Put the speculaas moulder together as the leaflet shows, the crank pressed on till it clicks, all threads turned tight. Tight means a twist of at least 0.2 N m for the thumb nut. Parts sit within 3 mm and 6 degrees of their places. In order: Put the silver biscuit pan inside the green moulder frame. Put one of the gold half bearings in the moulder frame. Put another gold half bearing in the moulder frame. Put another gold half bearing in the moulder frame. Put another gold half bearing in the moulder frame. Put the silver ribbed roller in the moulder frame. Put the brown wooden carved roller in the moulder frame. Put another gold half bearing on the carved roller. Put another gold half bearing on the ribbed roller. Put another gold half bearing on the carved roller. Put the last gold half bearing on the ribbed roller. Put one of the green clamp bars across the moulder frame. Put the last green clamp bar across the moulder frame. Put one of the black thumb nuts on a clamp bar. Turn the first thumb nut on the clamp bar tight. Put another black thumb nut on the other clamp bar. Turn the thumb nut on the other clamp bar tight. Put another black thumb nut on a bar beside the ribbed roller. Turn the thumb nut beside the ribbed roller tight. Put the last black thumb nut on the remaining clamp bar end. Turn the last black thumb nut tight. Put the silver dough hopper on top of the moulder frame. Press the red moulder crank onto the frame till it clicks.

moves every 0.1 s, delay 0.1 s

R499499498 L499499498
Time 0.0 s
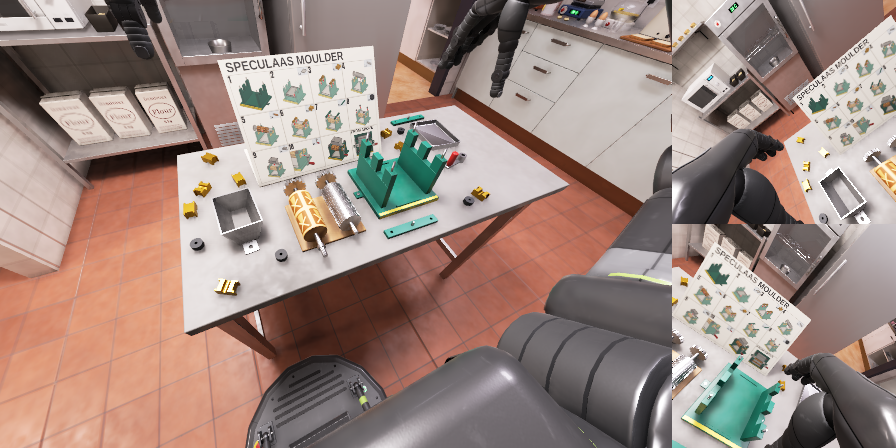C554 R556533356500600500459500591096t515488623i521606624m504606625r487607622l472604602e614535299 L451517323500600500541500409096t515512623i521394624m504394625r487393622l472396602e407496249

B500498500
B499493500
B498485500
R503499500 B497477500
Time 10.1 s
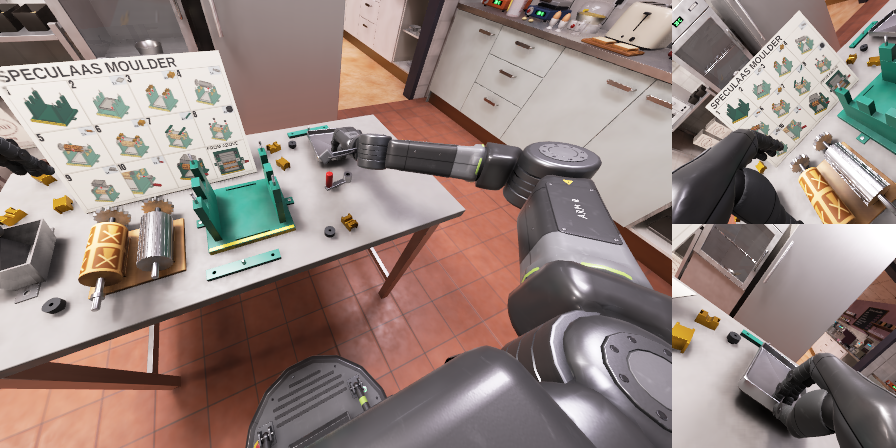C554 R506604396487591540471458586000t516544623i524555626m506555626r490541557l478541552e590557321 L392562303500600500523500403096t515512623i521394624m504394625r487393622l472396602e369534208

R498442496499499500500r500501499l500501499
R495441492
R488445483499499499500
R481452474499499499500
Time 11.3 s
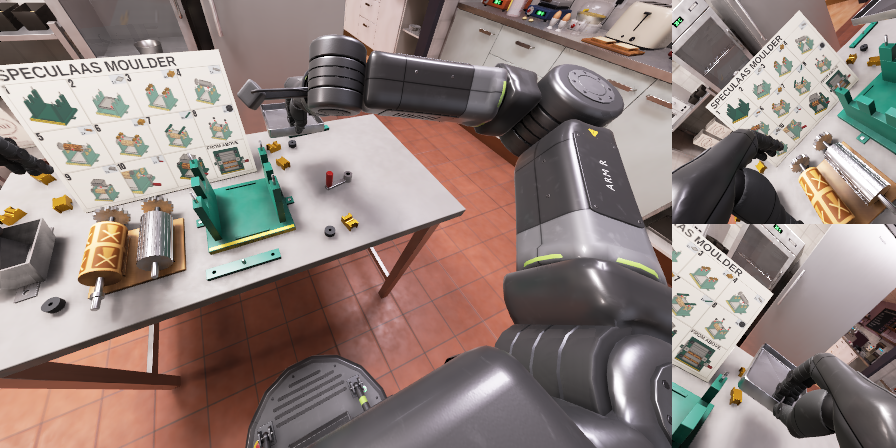C554 R480564360488594531466467588000t515544623i524555626m506555626r490543556l478542551e576534326 L392562303500600500523500403096t515512623i521394624m504394625r487393622l472396602e369534208

R466491453497499499500
R467492453497498499500
R467491453497498499500e454485500 L501499499
R468493454497499499500e454483497
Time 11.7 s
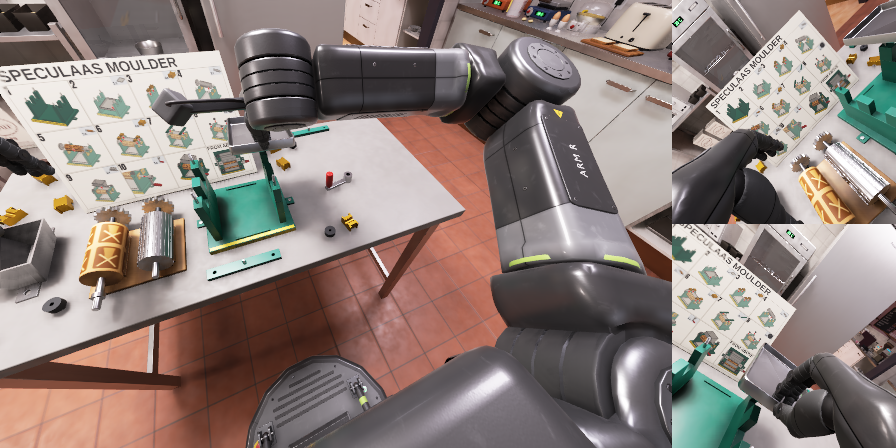C554 R467562341489596527464471589000t515544623i524555626m506555626r490543556l478542551e560529328 L392562303500600500523500403096t515512623i521394624m504394625r487393622l472396602e370534208

R473501460498499499500
R479510469
R489517483499499500500
R497518494
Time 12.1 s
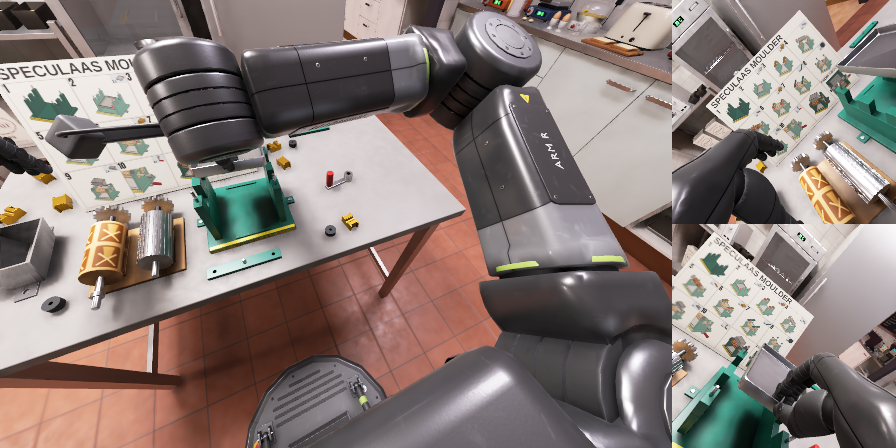C554 R456564326490597524462474589000t515544623i524555626m506555626r490543556l478542551e544524327 L392562303500600500523500403096t515512623i521394624m504394625r487393622l472396602e370534208

R501511499
hold
R501499499
hold
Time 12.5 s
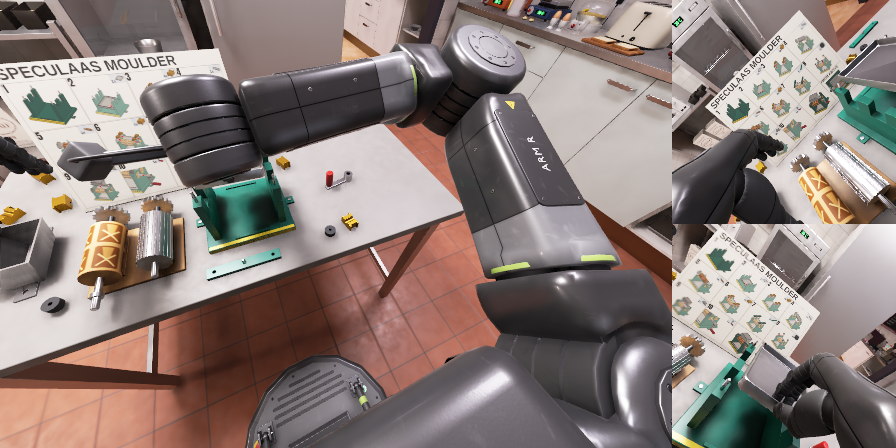C554 R456568325490597523462475589000t515544623i524555626m506555626r490543556l478542551e541527327 L392562303500600500523500403096t515512623i521394624m504394625r487393622l472396602e370534208

hold
hold
Rt506540473
R503499500
hold
